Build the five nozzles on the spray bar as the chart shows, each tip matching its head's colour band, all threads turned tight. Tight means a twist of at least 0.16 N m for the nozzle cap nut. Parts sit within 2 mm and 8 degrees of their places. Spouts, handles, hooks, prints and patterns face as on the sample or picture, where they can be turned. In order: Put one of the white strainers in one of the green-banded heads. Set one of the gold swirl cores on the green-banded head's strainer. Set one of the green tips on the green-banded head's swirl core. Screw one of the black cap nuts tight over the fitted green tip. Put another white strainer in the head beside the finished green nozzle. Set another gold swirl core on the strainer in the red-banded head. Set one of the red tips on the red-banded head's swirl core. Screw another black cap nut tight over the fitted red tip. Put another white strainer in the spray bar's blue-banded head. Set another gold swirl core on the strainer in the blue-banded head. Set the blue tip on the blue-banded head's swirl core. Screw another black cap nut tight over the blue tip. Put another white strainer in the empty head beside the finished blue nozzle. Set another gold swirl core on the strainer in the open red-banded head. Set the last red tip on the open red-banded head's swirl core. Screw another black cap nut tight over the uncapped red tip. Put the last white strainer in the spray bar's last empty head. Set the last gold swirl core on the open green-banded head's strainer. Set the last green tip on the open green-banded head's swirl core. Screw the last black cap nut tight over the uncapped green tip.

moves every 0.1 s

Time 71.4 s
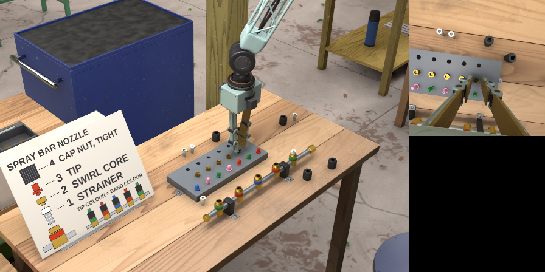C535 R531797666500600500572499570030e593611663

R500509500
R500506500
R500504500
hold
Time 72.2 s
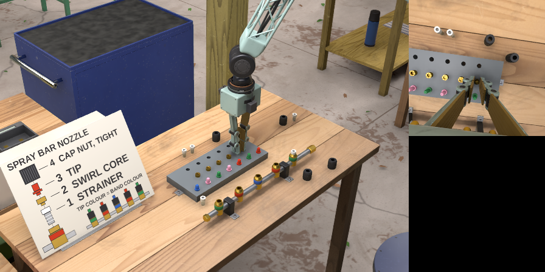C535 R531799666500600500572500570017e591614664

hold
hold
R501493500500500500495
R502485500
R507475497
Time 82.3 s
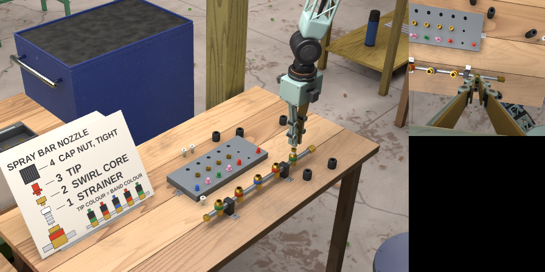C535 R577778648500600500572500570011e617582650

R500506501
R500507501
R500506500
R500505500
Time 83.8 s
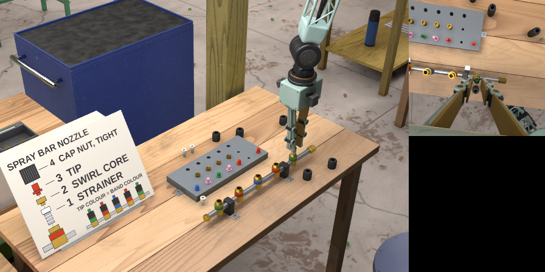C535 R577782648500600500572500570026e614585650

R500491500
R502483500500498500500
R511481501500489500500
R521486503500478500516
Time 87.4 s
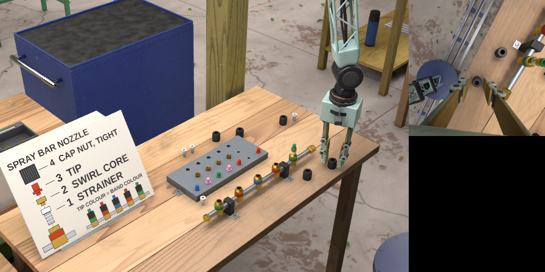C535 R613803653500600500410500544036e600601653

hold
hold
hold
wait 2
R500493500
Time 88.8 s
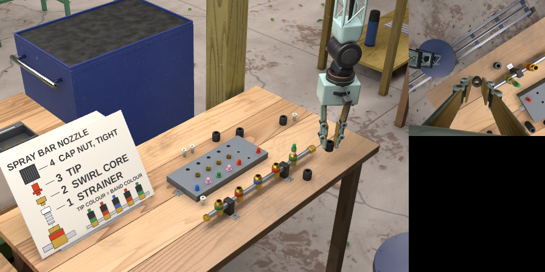C535 R606782652500600500401500488029e619580653

R474474496500464500500
R468474496499458500500
R462475495499454500500
R459481495500454500500
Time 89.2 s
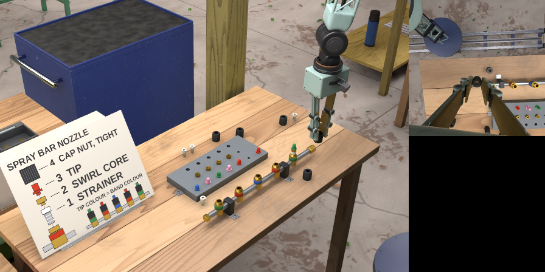C535 R594771651501600500423500437029e626573652

R459489495500458501500
R464498495499462502500
R470504496499466502500
R481509498500474502500
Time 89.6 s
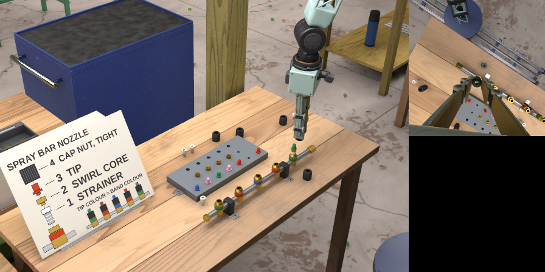C535 R579769648501600500470500405029e623576651

R491510499500483501500
R497506500500492501500
R500502500
R501500500500500501500
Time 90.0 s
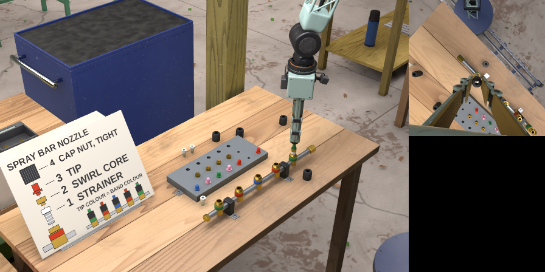C535 R576772648501600500486500401029e621578651

hold
hold
R500504500
R500509500
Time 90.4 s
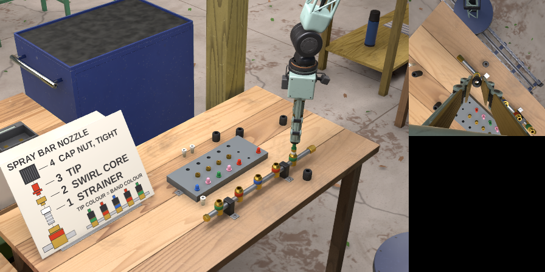C535 R577772648500600500485500401029e620578651

R500514500
R500515500
R500514500
R500514500
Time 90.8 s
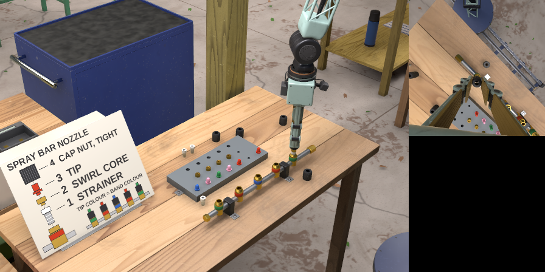C535 R576778648500600500485500401029e616583650

R500512500
R500510500
R500507500
R500506500
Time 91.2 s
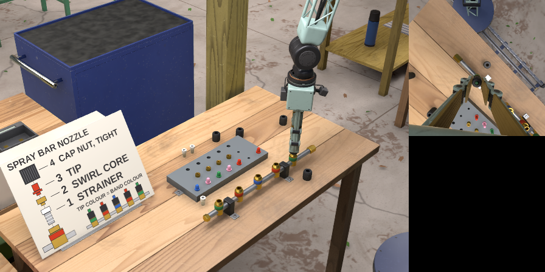C535 R576783648500600500485500401029e613586650

R500504500
R500503500
hold
hold
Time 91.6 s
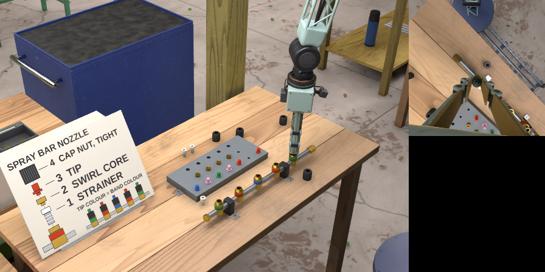C535 R577784648500600500485500401029e612587650

R500502500500515500500
R500502500500531500500
R500502500500539500500
R500502500500540500500
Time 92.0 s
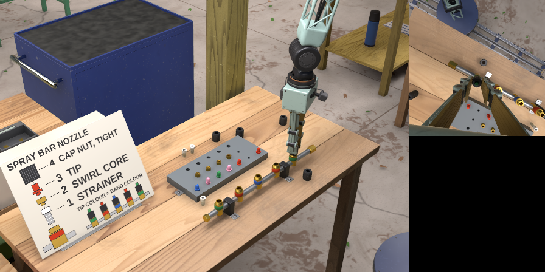C535 R577784648500600500451500413029e612587650

R500502500500541500500
R500502500500541500500
R500502500500541500500
R500502500500541500500
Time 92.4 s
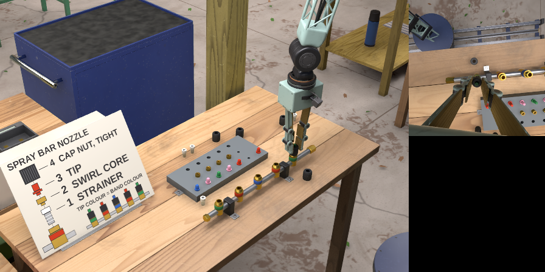C535 R577784648500600500410500456029e612587650

R500502500500541500500
R500502500500541500500
R500502500499541500500
R500502500500542500500
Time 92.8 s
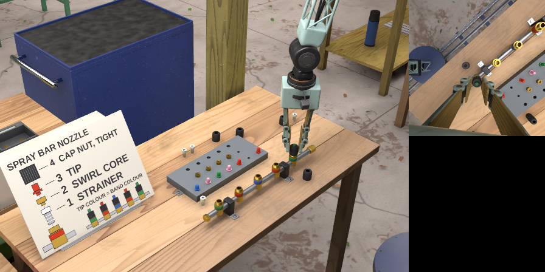C535 R577784648500600499401500515029e612587651

R500501500501542500500
R500501500500541500500
R500501500499541501500
R500501500500541500500
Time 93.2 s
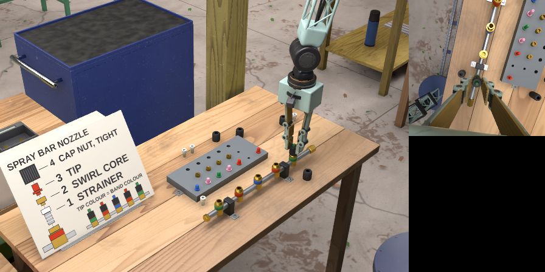C535 R577784648499600499428500569029e612587651

R500501500501542499500
R500501500500541500500
R500501500499541501500
R500501500500541500500
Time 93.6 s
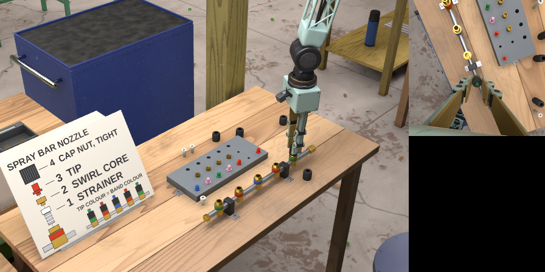C535 R577784648499600500481500598029e612587650

R500501500500541499500
R500501500500541500500
R500501500500541500500
R500501500500540500500
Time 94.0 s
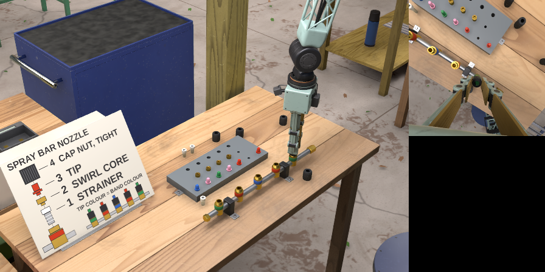C535 R577784648500600501541499591029e612587650

R500501500500540500500
R500501500500541500500
R500501500499541500500
R500501500499541500500
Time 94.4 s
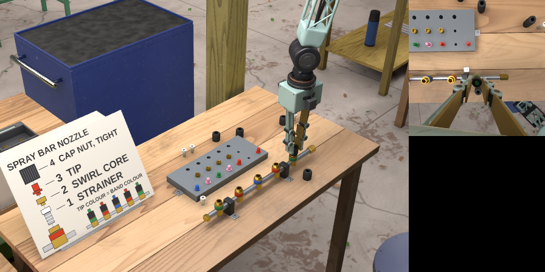C535 R577784648500600500586500551029e612587650

R500501500500541500500
R500501500500541500500
R500501500500541500500
R500501500500541500500
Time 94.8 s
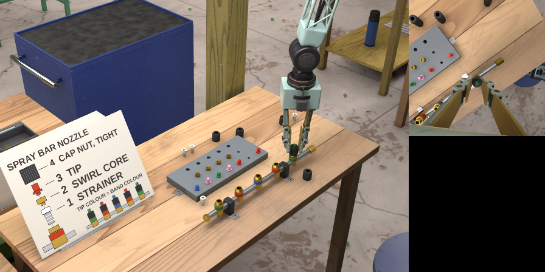C535 R577784648500600500600500492029e612587650

R500501500500540500500
R500501500500540500500
R500501500500541500500
R500501500500541500500
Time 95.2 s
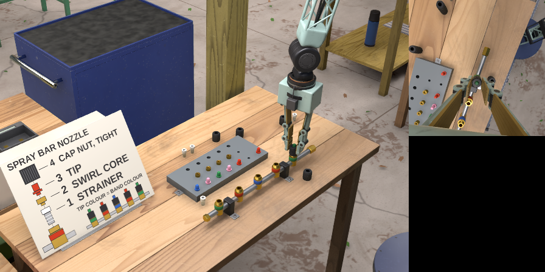C535 R577784648500600500578500437029e612587650

R500501500500541500500
R500501500500537500500
R500501500500533500500
R500501500500521500500
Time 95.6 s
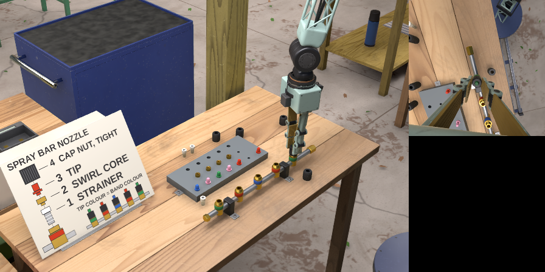C535 R577784648500600500532500405029e612587650

R500501500500508499500
R500501500500502500500
hold
hold
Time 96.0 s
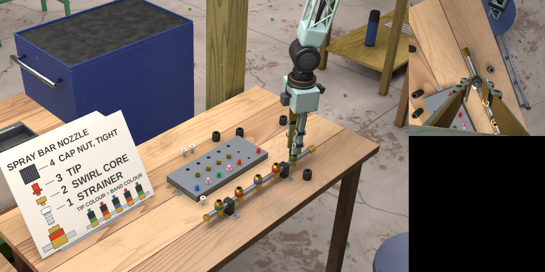C535 R577784648500600500525500403029e612587650

R500501500500499500510
hold
hold
R500501500500500499500
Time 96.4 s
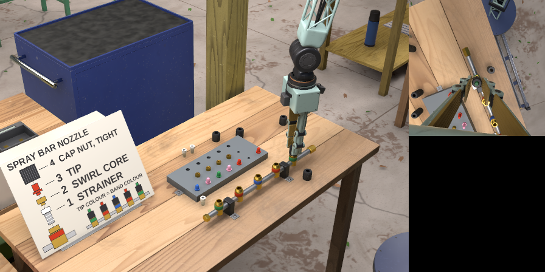C535 R577785648500600500525500403039e611587650

R500500500500499499500
R500499500500487500500
R500500500500472500500
R500500500500462500500
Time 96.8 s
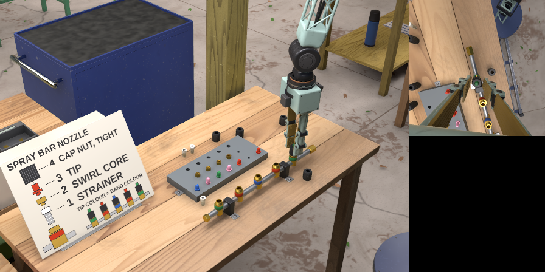C535 R577785648500600500544500410039e611587650

R500500500500459500500
R500500500500459500500
R500500500500459500500
R500500500500459500500
